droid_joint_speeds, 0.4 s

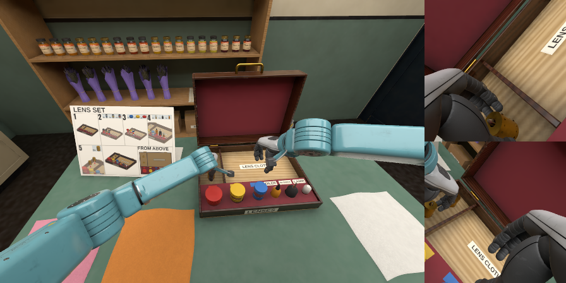R joints 92 57 -100 123 -132 63 -113, 472 -207 174, 0 0 -100, 98 17 0, 40, tips 15 19 125, 21 75 126, 4 74 125. L joints 57 2 -72 69 19 -67 57, 548 -42 38, 0 0 -100, -98 18 0, 40, tips 15 -19 124, 21 -74 126, 4 -74 125. Torso joints 372. Base. Head -5 42. Camera 130 -7 595, 74 -6 -67, -9 -100 0

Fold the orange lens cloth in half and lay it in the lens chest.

[-0.02, -0.09, 0.01, -0.03, -0.03, 0.05, 0.08, 0.55, 0.002, -0.003, 0.000, 0.000, 0.005, 0.000, 0.000, 0.005, 0.000, 0.05, 0.02, 0.05, 0.11, 0.05, -0.13, -0.03, 0.55, 0.000, 0.005, 0.000, 0.000, -0.005, 0.000, 0.000, -0.006, 0.000, 0.000, 0.000, 0.000, 0.000, 0.00, 0.00]
